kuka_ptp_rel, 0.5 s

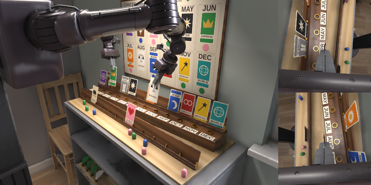R joints 102 48 -111 81 -67 38 -138, 533 -206 1123, -12 49 -87, 99 -3 -16, 0. L joints 104 34 -117 74 -63 44 -136, 554 152 1125, -18 -45 -87, -98 5 18, 0. Torso joints 891. Base. Camera -185 -823 1428, 65 67 -36, 71 -71 -2

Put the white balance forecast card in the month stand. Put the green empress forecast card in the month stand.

R: PTP_REL {A1 -1.74, A2 -2.38, A3 -0.18, A4 -4.50, A5 3.15, A6 0.48, A7 -2.77}
L: PTP_REL {A1 -6.88, A2 -10.85, A3 7.58, A4 -3.66, A5 7.83, A6 -8.11, A7 11.78}
